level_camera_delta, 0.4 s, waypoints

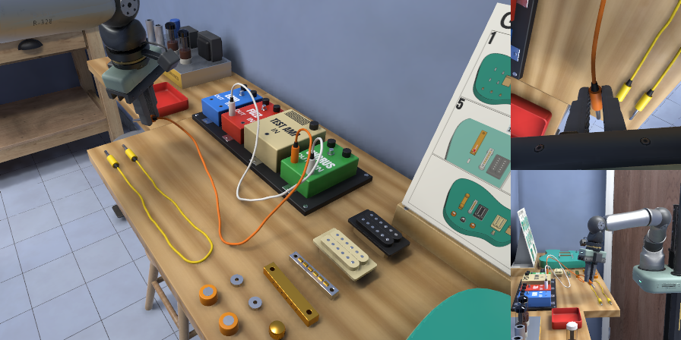R -203 363 654, 4 98 19, -41 19 -89, 13. Camera 458, 0 60 80, 100 0 0

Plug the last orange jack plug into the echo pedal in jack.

R524466530496468444487
